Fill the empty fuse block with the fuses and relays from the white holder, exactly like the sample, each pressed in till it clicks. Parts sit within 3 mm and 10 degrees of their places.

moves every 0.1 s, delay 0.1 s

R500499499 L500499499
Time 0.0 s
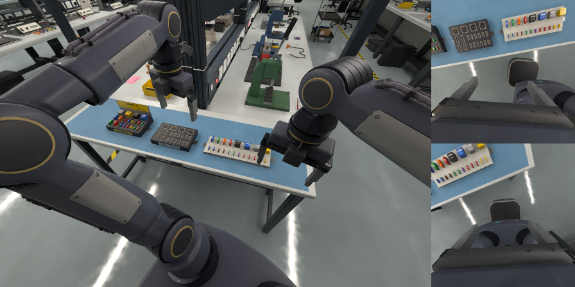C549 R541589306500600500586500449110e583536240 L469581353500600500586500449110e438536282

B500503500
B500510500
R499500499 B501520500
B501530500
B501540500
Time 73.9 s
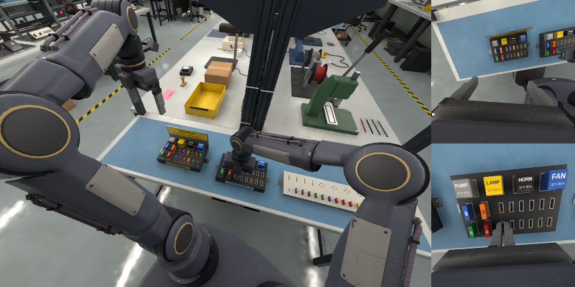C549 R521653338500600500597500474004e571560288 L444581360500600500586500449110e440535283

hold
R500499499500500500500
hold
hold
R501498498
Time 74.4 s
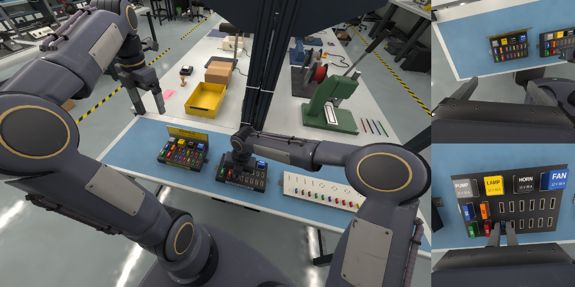C549 R521653338500600500597500474012e571560288 L444580360500600500586500449110e440535283

R503489498
R507480497
R521476494
R536477490e526488479
R548483487e532489475
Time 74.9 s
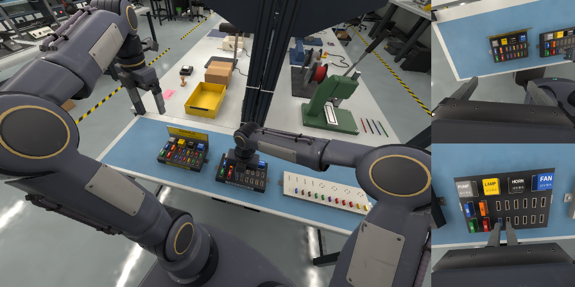C549 R524647337500600500597500474012e574557284 L444581360500600500586500449110e440535283

R552491487e532491474
R554496486e530493473
R554498486
R554500485
R555501485
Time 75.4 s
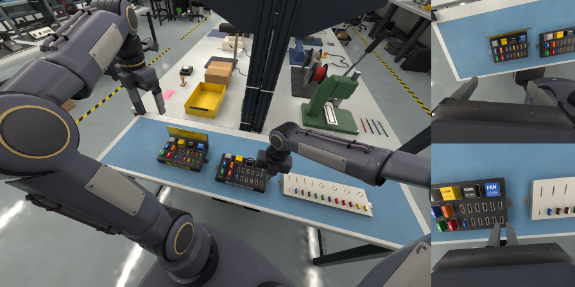C549 R550642331500600500597501474012e590552271 L444581360500600500586500449110e440535283

R554505486
R550511487
R542521489
R528528492e515511500
R516530495e512513506
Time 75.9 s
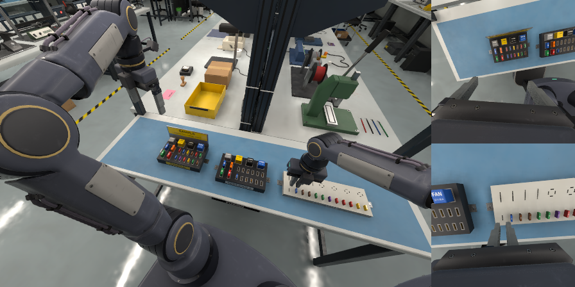C549 R576647325499600500597501474012e600552260 L443581360500600500586500449110e440535283

R506524498
R500513499
hold
hold
hold
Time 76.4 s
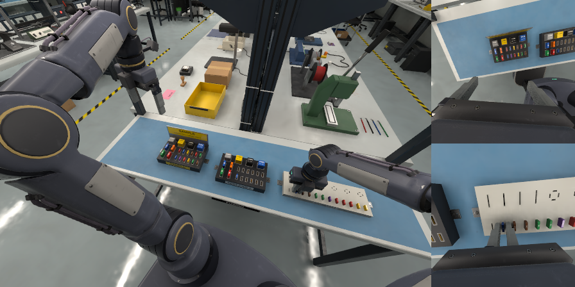C549 R580657324500600500597500474012e603556262 L443580360500600500586500449110e440535283

R500499499500500500488
hold
hold
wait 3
R500498499
R500490499
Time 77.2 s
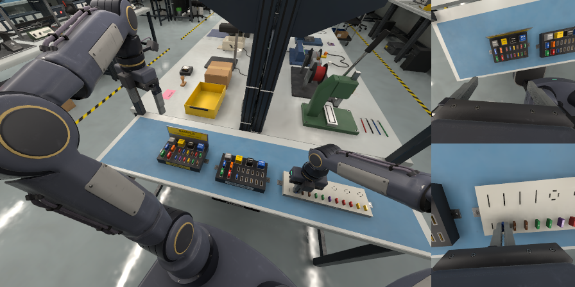C549 R580657324500600500597500474004e603556262 L443580360500600500586500449110e440535283

R497481501
R483477507
R467479514
R456485519
R451492520
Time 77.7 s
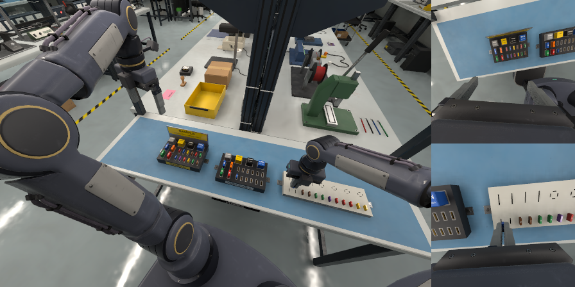C549 R574648327500600500597500474004e599553263 L443580360500600500586500449110e440535283

R450496521e479507530
R450499521e477510532
R450500521e474511531
R450501521e471511530
R453503520e471512528
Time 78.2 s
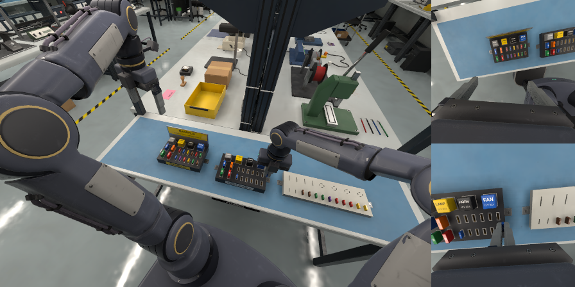C549 R548647338500600499597500474004e587557278 L444581360500600500586500449110e440535283

R459505517e473513525
R470508512
R481508508
R491506504
R497502500
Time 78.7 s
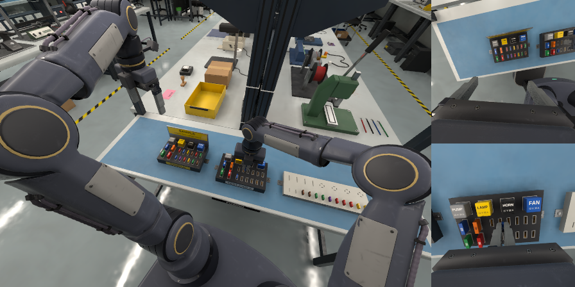C549 R529650346500600500597500474004e575563289 L444581360500600500586500449110e440535282

hold
hold
R500503499
R500507499
R501512499
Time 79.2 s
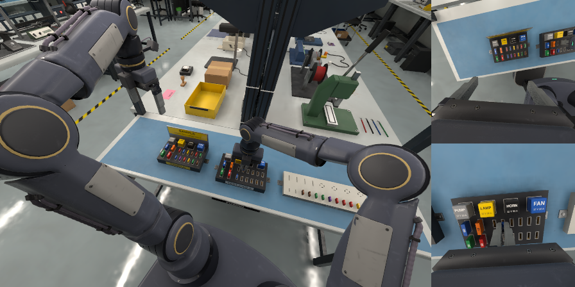C549 R528651346500600500597500474004e574563289 L444581360500600500586500449110e440535283

R500514498
R500514498
hold
hold
R500504498
R500500499500500500510
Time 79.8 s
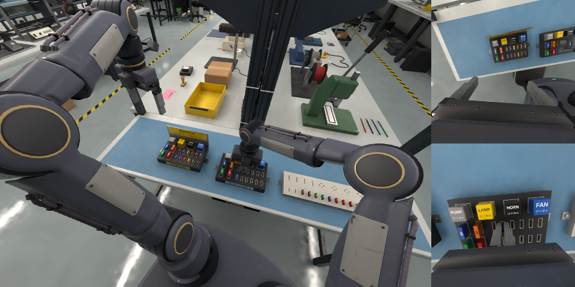C549 R529653347500600500597500474004e574564291 L444581360500600500586500449110e440535283

R500499499500500500508
hold
hold
hold
hold
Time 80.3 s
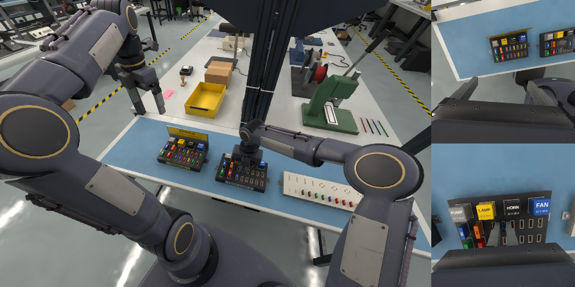C549 R528653346500600500597500474012e574564290 L444580360500600500586500449110e440535283

R501497498
R503489497
R507480496
R520475490
R535476484
R547484480e532486472
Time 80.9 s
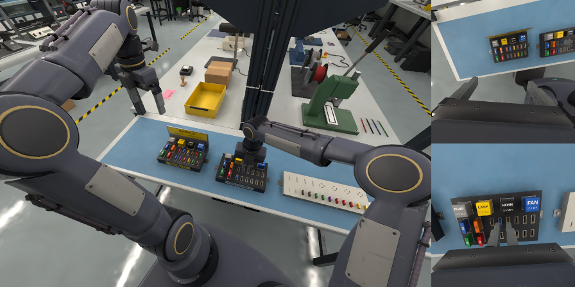C549 R534645344500600500597500474012e580558283 L444581360500600500586500449110e440535282

R551491477e533489470
R552496476e531491469
R552498476
R552499477
R551501477
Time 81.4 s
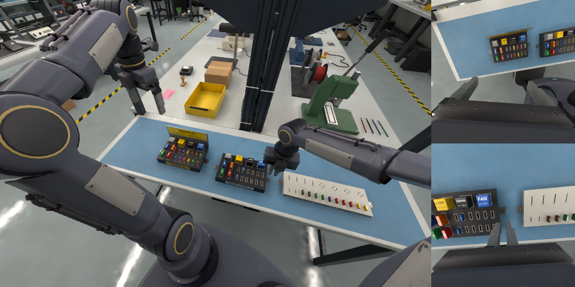C549 R558642334500600501597500474012e593554270 L444580360500600500586500449110e440535283

R552505477
R549511478
R540521482
R530529486e516510495
R515528493
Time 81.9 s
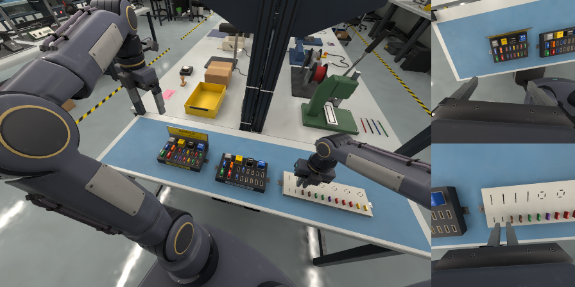C549 R584649324500600500597500474012e604553257 L443580360500600500586500449110e440535283

R505523497
R500513499
R499505499
hold
hold
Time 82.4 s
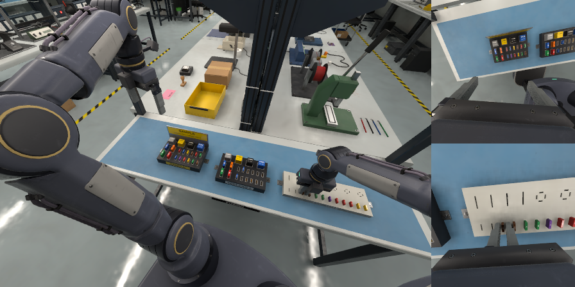C549 R586657323500600500597500474012e605556259 L443580360500600500586500449110e440535283

R500499499500500500488
hold
hold
hold
hold
hold
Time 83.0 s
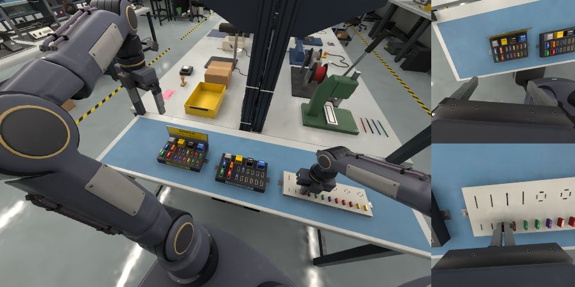C549 R586657323500600500597500474004e605556259 L443580360500600500586500449110e440535283

R500498499
R500490499
R497481500
R485477506
R470478513
R459485518
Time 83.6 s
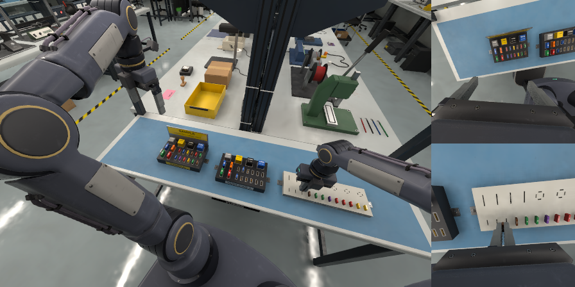C549 R581648325500600500597500474004e602553259 L443580360500600500586500449110e440535283

R454491520
R454496520e484507529
R453499521
R453501521
R454501520
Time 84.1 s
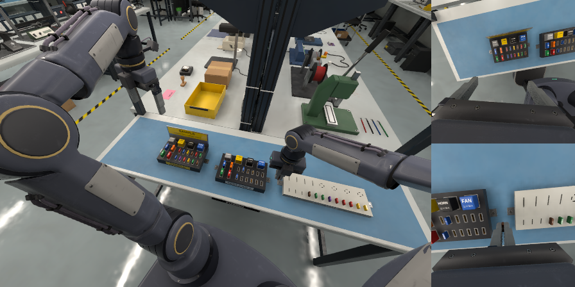C549 R559647335500600500597500474004e594555271 L444581360500600500586500449110e440535283

R456503518
R462505516
R472508512
R483508507
R493505503
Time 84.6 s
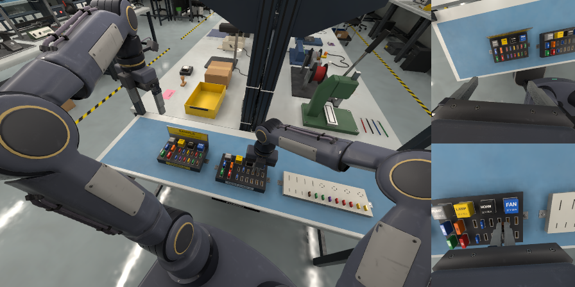C549 R540649343500600500597500474004e582560283 L444581360500600500586500449110e440535282

R497502500
R500500499
hold
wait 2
R501503499
R500507499
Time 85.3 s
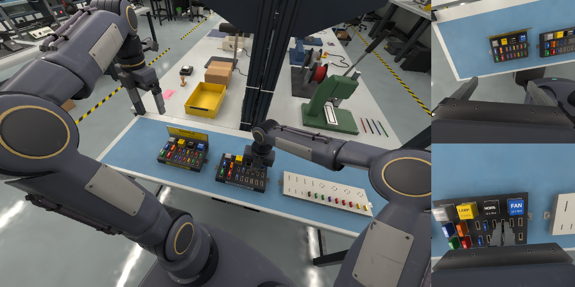C549 R539651344500600500597500474004e581561285 L444581360500600500586500449110e440535283

R500512498
R500514498
R500514498
Re503508505
hold
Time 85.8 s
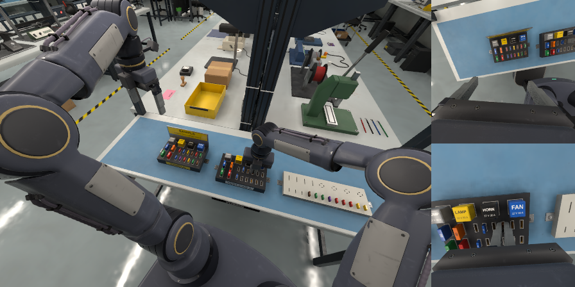C549 R539654344500600501597500474004e580562286 L444581360500600500586500449110e440535283

hold
R500504498
R500500498499500500510
R500499498500500500508
hold
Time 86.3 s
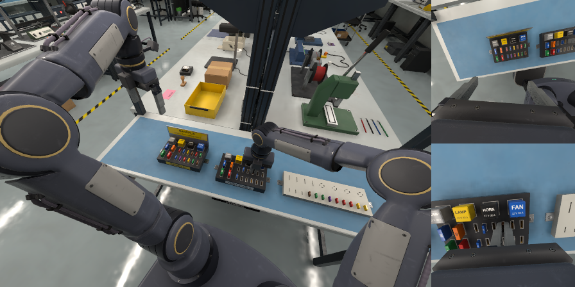C549 R539653344500600500597500474004e581562286 L444581360500600500586500449110e440535283

hold
R500497499
R502489499
R506481497
R519476491
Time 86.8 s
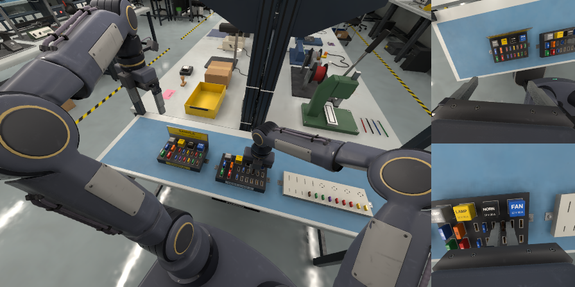C549 R539651344500600500597500474012e582560284 L444580360500600500586500449110e440535282

R532477485
R543482480
R547490477
R550496477
R550499477e525495470
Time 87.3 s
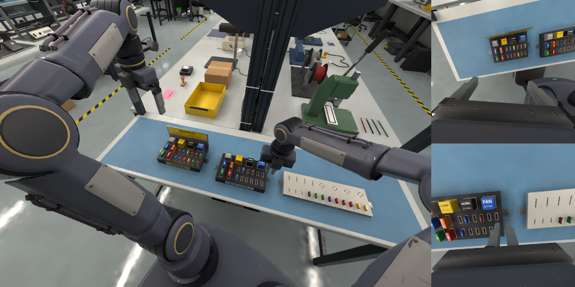C549 R558642336500600501597500474012e593553269 L444580360500600500586500449110e440535283

R549500477
R550501476
R548505478
R546512479
R537522483
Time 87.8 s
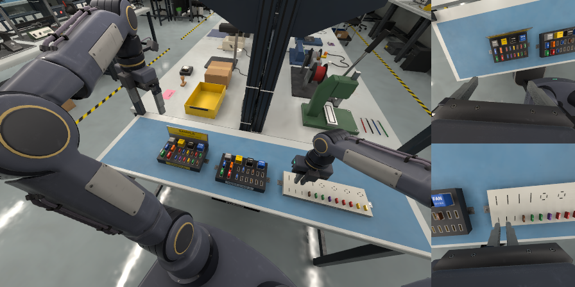C549 R581643326500600501597500474012e601552257 L443580360500600500586500449110e440535283

R525529488
R513528493
R504522497
R500511499
hold
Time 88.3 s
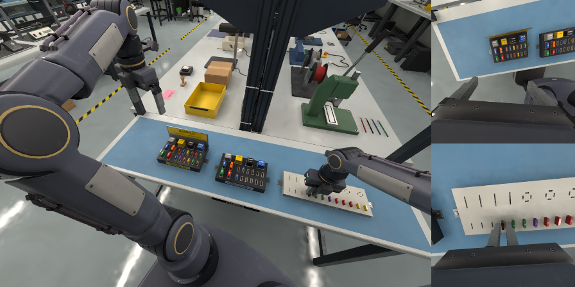C549 R593656321500600500597500474012e606555256 L443580360500600500586500449110e440535283

hold
hold
R500500499500500500488
Re503503500
hold
R500499499
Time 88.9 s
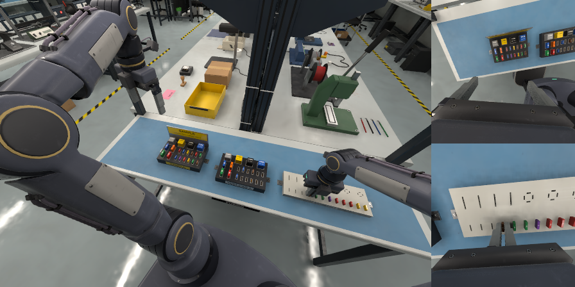C549 R592657321500600500597500474004e607556256 L443580360500600500586500449110e440535283

hold
hold
R500494499
R499484499
R488477502
R470476506
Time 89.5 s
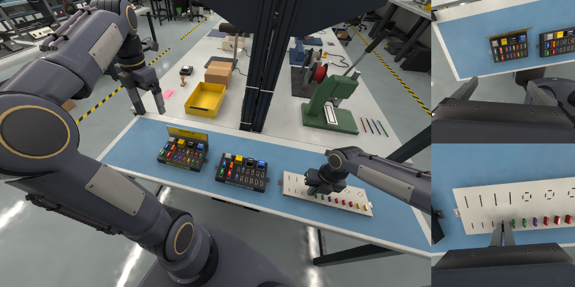C549 R592653321500600500597500474004e606555255 L443580360500600500586500449110e440535283

R456482510
R448489511
R446496511
R444498512e483503527
R446501511
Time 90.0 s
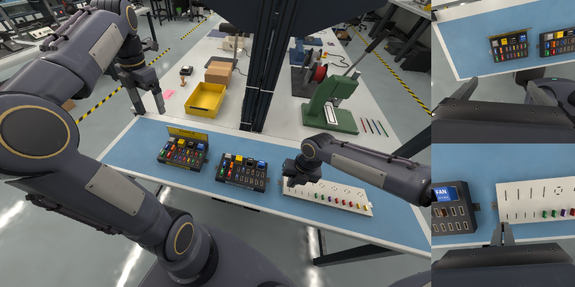C549 R568646326500600500597500474004e598551261 L444580360500600500586500449110e440535283

R450504510
R459507508
R471509506
R484508502
R494504500
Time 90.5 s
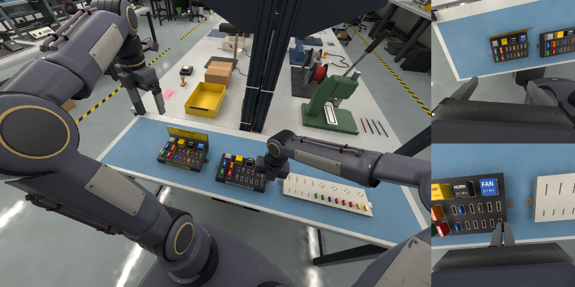C549 R546650331500600500597500474004e588555275 L444581360500600500586500449110e440535283

hold
hold
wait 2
R500503499
R500508499
R500512499
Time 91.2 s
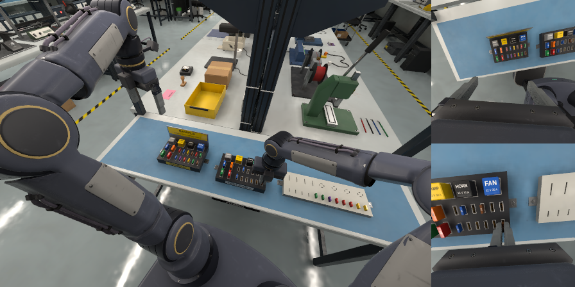C549 R546652331500600500597500474004e588555276 L444581360500600500586500449110e440535283

R500514498
R500513498
hold
hold
R500504498
R500500498499500500510
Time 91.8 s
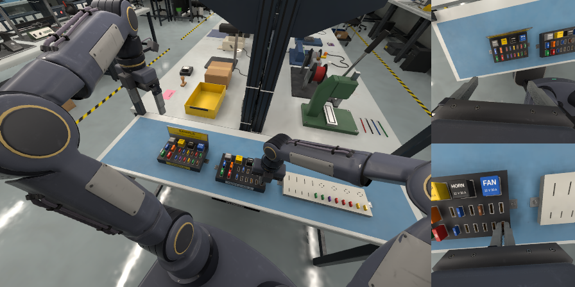C549 R546654331500600501597500474004e587556277 L444581360500600500586500449110e440535283

R500499498499499500508
hold
hold
hold
R500499499
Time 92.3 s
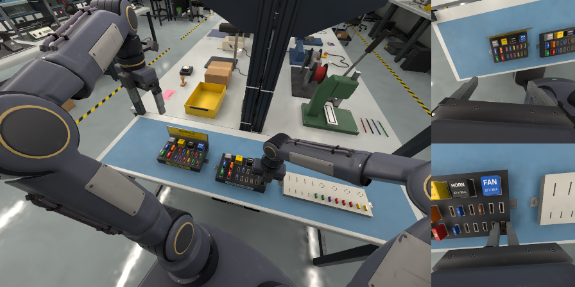C549 R546653331500600500597500475014e587556277 L444581360500600500586500449110e440535283

R501497499
R502488499
R507478498
R522473494e514491478
R539475490
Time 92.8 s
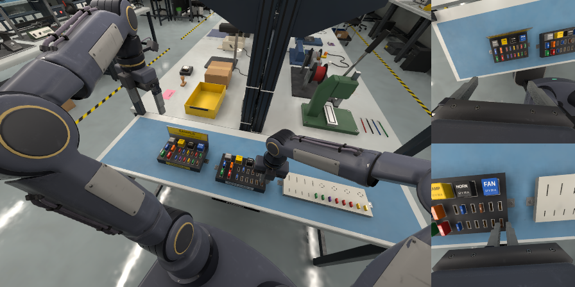C549 R550646330500600500597500475012e590553272 L444581360500600500586500449110e440535283

R552482487
R556490485
R558497485
R558500485500501500500
R557505486
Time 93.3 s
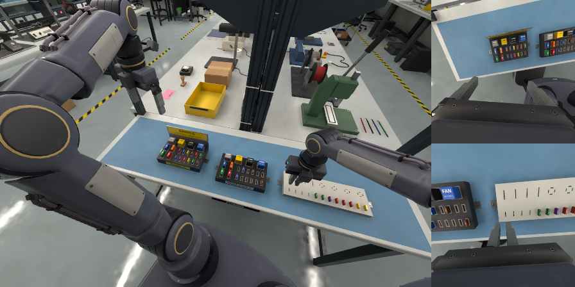C549 R575641325500600500597500475012e598550259 L443580360500600500586500449110e440535283

R555511486e519506482
R545522489
R534531491
R517531495
R505524498
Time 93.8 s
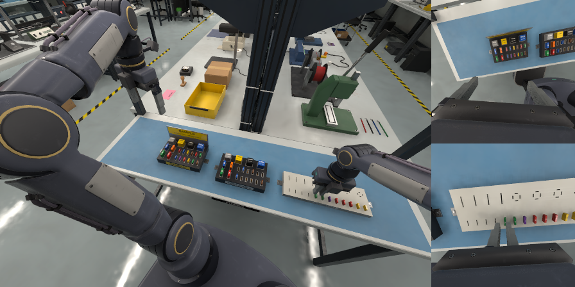C549 R598653320500600500597500474012e608555253 L443581360500600500586500449110e440535283

R499514499
hold
hold
hold
R500499499500500500488
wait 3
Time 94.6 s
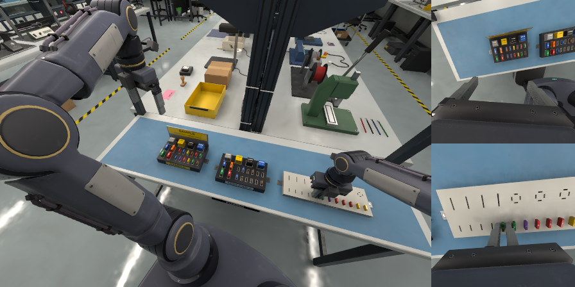C549 R598657319500600500597500474012e609556254 L443581360500600500586500449110e440535283

hold
hold
hold
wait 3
R500494499
R499483499
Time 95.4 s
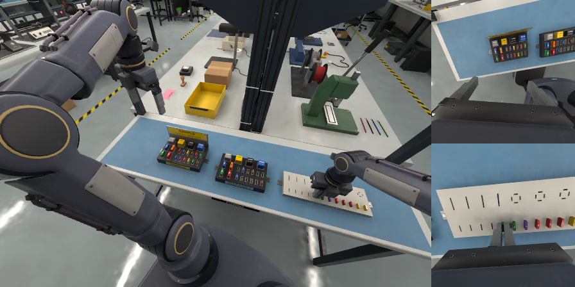C549 R598656319500600500597500474004e609556254 L443581360500600500586500449110e440535283

R489473502
R473470506
R457474510
R448484512
R443493512e485500522
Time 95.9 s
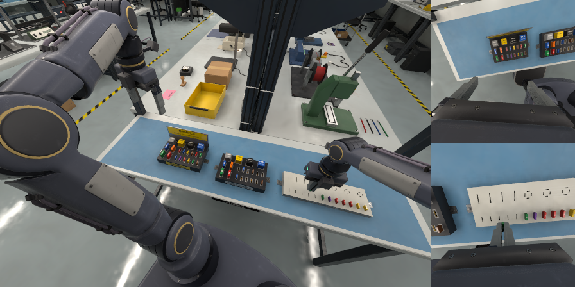C549 R586644322500600500597500474004e604551253 L443581360500600500586500449110e440535283

R443498512e485503525
R442499512e482503527
R442500513e479503529
R444504513e477505530
R449509511e477507530
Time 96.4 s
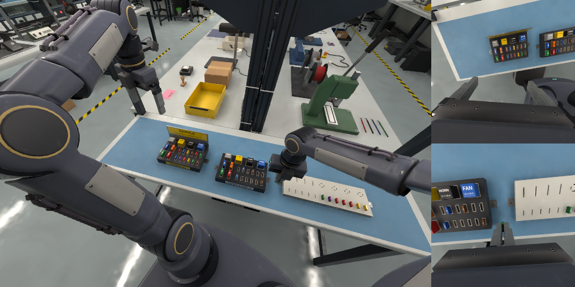C549 R554644329500600499597499474004e592552269 L444580360500600500586500449110e440535283

R458513509e480509526
R473516505e487509520
R488513502
R496506500
hold
